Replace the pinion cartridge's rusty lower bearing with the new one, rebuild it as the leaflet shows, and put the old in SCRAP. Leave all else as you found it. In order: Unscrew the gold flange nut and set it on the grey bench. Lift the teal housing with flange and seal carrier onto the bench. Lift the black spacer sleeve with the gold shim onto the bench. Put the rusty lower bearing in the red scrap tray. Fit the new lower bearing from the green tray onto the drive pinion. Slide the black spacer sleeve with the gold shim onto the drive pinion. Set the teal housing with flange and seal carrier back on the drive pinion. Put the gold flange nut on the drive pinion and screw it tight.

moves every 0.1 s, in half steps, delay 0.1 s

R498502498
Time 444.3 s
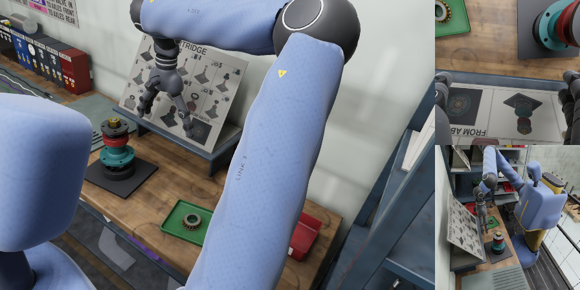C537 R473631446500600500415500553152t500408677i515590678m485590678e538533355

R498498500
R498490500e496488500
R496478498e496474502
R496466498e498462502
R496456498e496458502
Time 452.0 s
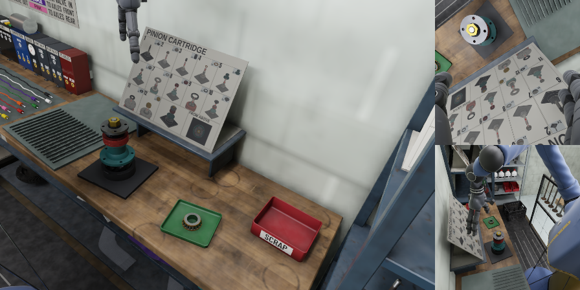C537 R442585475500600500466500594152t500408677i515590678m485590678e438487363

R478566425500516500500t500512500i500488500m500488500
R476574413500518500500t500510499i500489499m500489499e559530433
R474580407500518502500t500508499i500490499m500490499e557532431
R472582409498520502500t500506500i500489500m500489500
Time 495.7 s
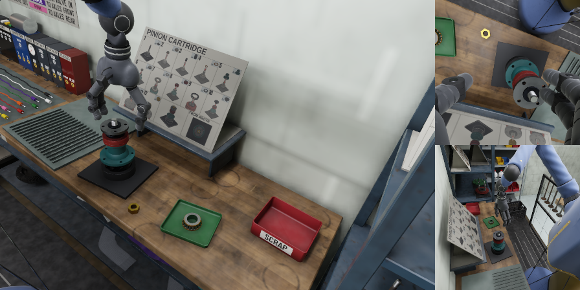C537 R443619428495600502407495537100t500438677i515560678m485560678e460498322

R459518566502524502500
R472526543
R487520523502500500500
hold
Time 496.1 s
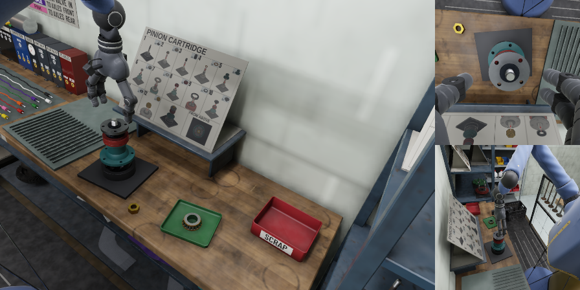C537 R434622443495600503417494556100t500438677i515560678m485560678e461502338

hold
R496502500
hold
hold
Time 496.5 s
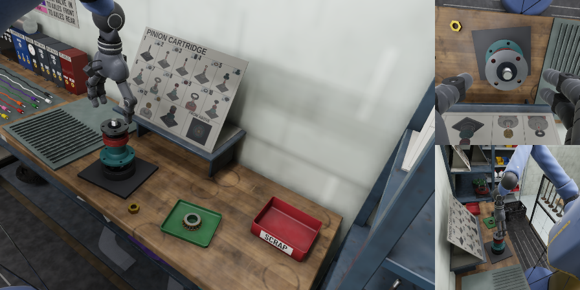C537 R434623443495600504417494555100t500438677i515560678m485560678e462502338

hold
hold
R496502502
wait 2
R498502500
R498518500
R498544500
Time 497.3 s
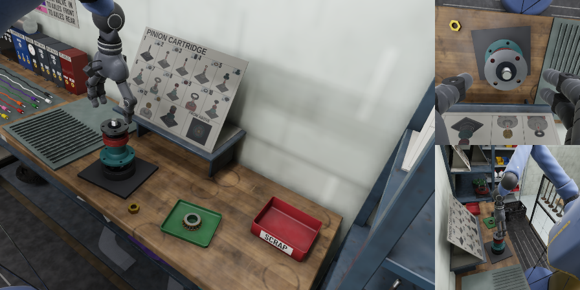C537 R434623443495600504417494555100t500438677i515560678m485560678e462503338

R498568502e521532519
R498582502e523540523
R498588502e527546525
R498590500e527550525
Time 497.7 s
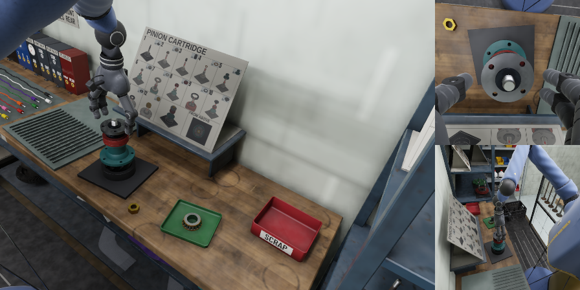C537 R434635443495600503417494555100t500438677i515560678m485560678e466509342

R496580500
R496568500
R496544500
hold
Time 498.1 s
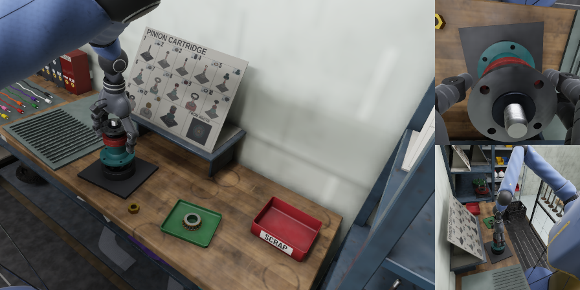C537 R434653443494600503417493555100t500438677i515560678m485560678e472520348

hold
hold
Rt500510500i500492500m500492500
R498502502t500513500i500489500m500488500
